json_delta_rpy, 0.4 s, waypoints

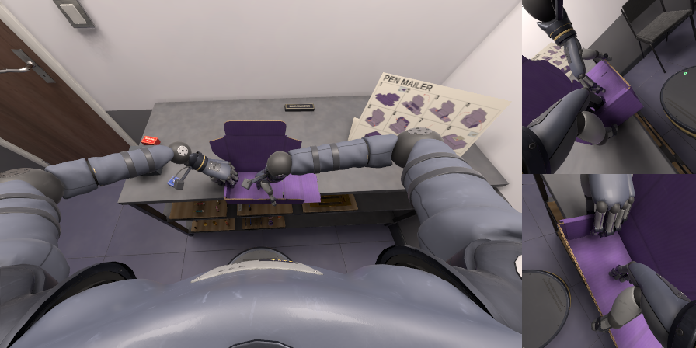R 378 -38 839, -36 -15 -92, 81 44 -39, 95, tips 16 -6 123, 21 103 125, 4 103 125, -12 104 122, -28 102 103. L 430 114 831, -2 -14 -99, 15 98 -14, 14, tips 16 -32 124, 21 -62 125, 4 -61 124, -13 -64 122, -27 -65 110. Base. Head -3 60. Camera 114 -3 1460, 50 -3 -87, -5 -100 0

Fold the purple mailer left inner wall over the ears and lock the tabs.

{"right": {"position": {"x": -3.1, "y": -2.3, "z": -7.8}, "rotation": {"roll": -0.6, "pitch": 2.2, "yaw": 0.1}, "grip": 1.00, "thumb": {"thumb_x": -1.6, "thumb_y": 1.6, "thumb_z": 0.0}, "index": {"index_x": -0.5, "index_y": 0.1, "index_z": 0.3}, "middle": {"middle_x": 1.1, "middle_y": 6.0, "middle_z": 0.1}, "ring": {"ring_x": -0.1, "ring_y": 0.8, "ring_z": -0.1}}, "left": {"position": {"x": 1.9, "y": 0.5, "z": 7.3}, "rotation": {"roll": -3.9, "pitch": 1.0, "yaw": 0.0}, "grip": 0.17, "thumb": {"thumb_x": -0.6, "thumb_y": 0.6, "thumb_z": 0.5}, "index": {"index_x": 0.0, "index_y": -0.6, "index_z": 0.0}, "middle": {"middle_x": 0.0, "middle_y": -1.8, "middle_z": 0.9}, "ring": {"ring_x": 0.0, "ring_y": -0.1, "ring_z": 0.0}, "little": {"little_x": 0.0, "little_y": -0.1, "little_z": 0.0}}, "head": {"pan": -0.1, "tilt": 0.0}}
